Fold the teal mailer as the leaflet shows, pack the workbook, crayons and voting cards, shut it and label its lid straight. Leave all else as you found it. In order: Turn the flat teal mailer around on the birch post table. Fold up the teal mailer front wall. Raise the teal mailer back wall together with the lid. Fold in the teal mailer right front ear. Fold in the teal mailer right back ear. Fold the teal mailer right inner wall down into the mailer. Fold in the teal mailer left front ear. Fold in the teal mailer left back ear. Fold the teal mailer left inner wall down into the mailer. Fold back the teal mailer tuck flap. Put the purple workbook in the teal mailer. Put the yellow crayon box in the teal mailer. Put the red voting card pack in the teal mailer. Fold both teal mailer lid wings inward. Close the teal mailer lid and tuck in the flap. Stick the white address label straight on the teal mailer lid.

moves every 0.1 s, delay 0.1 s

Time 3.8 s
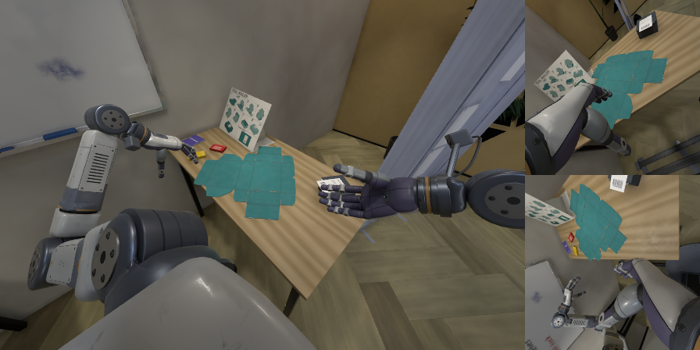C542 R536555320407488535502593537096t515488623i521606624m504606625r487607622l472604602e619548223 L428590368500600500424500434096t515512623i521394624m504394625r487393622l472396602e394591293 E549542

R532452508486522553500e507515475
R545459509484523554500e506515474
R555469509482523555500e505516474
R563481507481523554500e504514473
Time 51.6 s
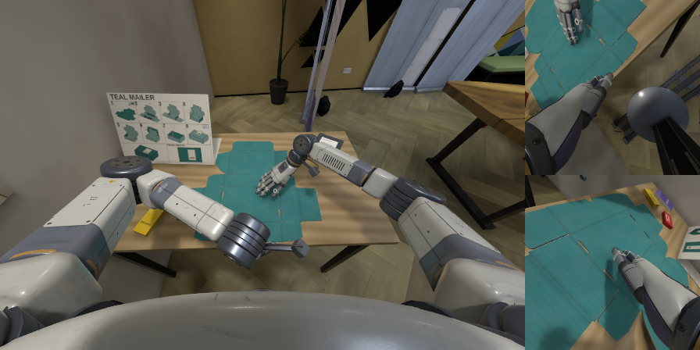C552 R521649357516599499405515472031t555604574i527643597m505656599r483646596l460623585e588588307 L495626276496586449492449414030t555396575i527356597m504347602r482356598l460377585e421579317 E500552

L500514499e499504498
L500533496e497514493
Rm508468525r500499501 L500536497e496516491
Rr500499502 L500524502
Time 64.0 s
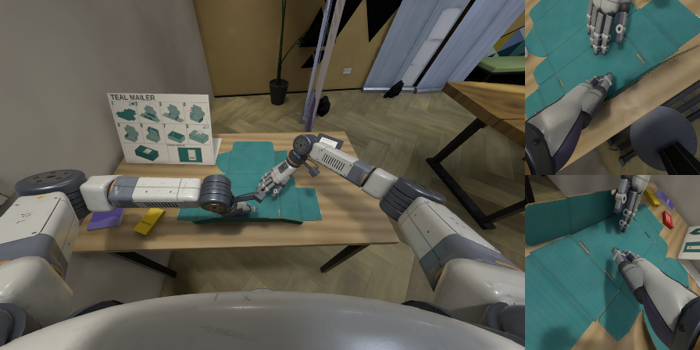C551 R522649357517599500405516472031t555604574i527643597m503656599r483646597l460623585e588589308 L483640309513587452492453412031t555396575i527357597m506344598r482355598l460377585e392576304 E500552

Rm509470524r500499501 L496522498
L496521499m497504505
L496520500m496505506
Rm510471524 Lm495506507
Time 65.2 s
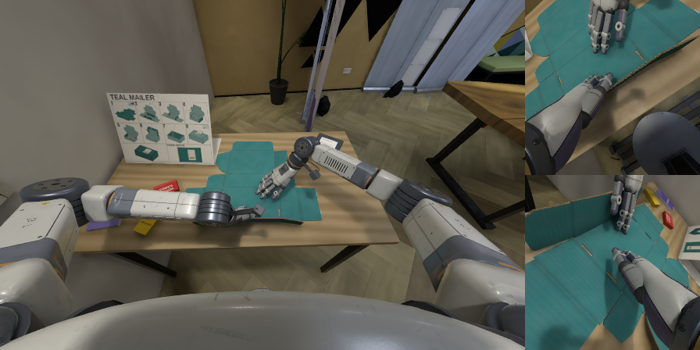C552 R522649352516599500405516474031t555604574i527643597m499656599r482645597l460623585e592588305 L483643304513590458492459409034t555396575i527357597m506338589r482350591l460377585e391579301 E500552

R507519480m516471524 L498513479m492521524r498506508
R506519486 L498513485m493523525r499507509
Rm517471524 Lm493525527r500508510e500500500
Lm493526527r500509511
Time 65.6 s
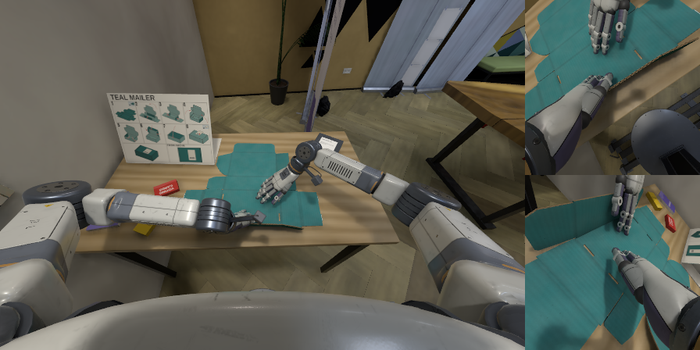C551 R522649349516599500405516474031t555604574i527643597m499656599r482645597l460623585e594589303 L483643302513590459492459409034t555396575i527357597m504338590r481350591l460377585e392580301 E500552

Rm518470524 Lm493527528r500510512
R504517493 Lm494528528r501510512
R501511497m519470524 Lr501511512
R497503501m519470524 Lm494529528r501511512
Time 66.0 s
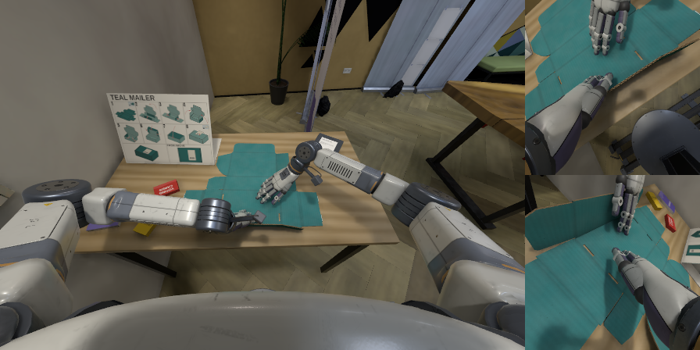C551 R522649349516599500405516474031t555604574i527643597m500655599r482645597l460623585e594589303 L483643302513590459492460409033t555396575i527357597m504339592r481352593l460377585e392580301 E500552

R495499503m519470522 Lm494530529r502511512
R496496504m515473519 Lm494531529r502513513
R499495503m511475516 Lm494532529r502514513
R501494503m505479513 Lm494530527
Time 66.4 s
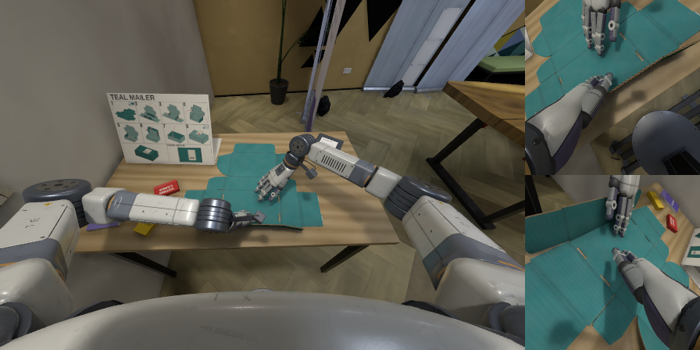C552 R519645351522598499407520471023t555604574i528643597m518640613r482644598l460623585e590587307 L484643302513591460492461408032t555396575i527357597m505341595r482354596l460377585e392580301 E500552

R501490502m501487508r500501499 Lm494531527r502512512
R503486502m498493504 Lm494531527
R508488503501503498500m494507496 Lm494532527r502512511
R516494504501509500500m490520488 L498515487484500500500
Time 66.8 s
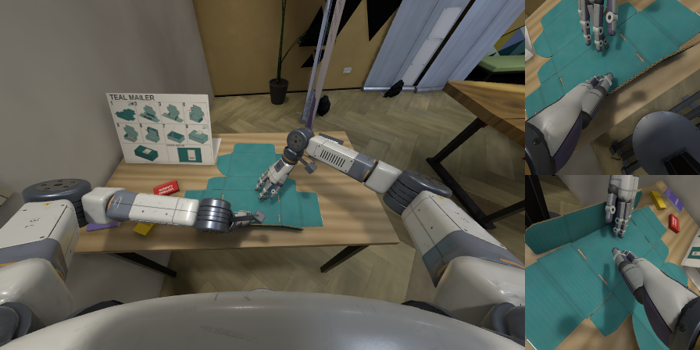C552 R521639351526597500408525471017t555604575i527643597m518627622r482645597l460623585e590584308 L483642302513591460492461408032t555396575i527357597m505342597r482356598l460377585e392579301 E500552

R525496506502514502500m490520487
R529496507502516503500m492514489 L498516486r502512511
R531497507502517504500m493508493 Lm494532526r502510510
R530496507502518504500m496507493e529495482
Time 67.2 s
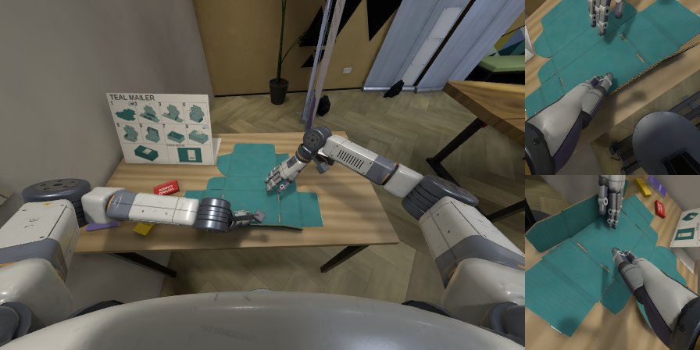C552 R531638353522597497403522490027t555604574i527643597m508648608r482645597l460623585e598583304 L483642302513591460492461408032t555396575i527357597m504343597r482356598l460377585e391579301 E500552

R528496507502518504500
R526497508502517503500m499503496
R525499509502517503500m500502497
R523500511503517504500m500502498 Lr503509509
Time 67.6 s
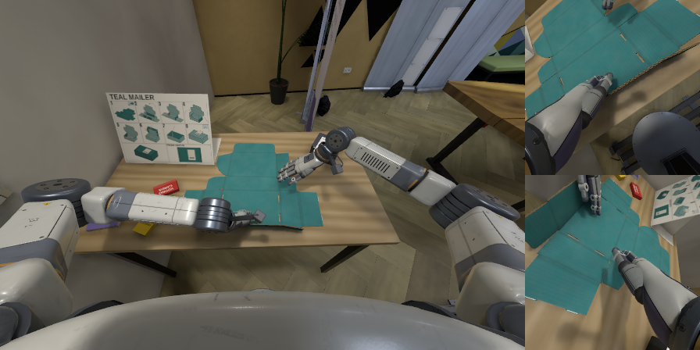C552 R543636356516599495403517517029t555604574i527643597m504652604r482645597l460623585e609581296 L483642302513591460492461408032t555396575i527357597m504343597r482356599l460377585e392579301 E500552

R520502512503518504500m500502497
R518504514502518503500
R516506516502517503500
R514507517502517504500 Lr503508508
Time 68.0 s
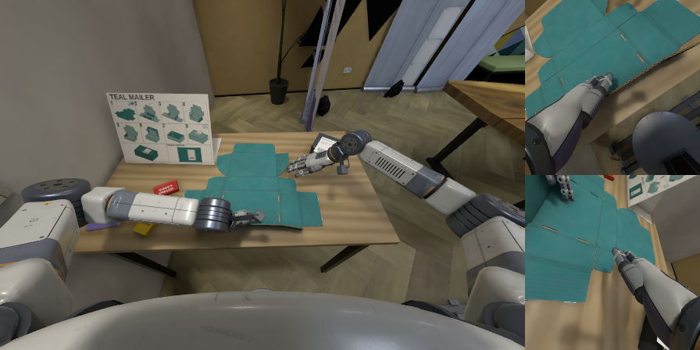C552 R551637361509599495410511542029t555604574i527643597m504651605r482645597l460623585e615581290 L483642302513591460492461408032t555396575i527357597m504343597r482356599l460377585e392579301 E500552

R513509518503518504500
R511513518503517504500
R505528515504511506500
R496540512506505507500
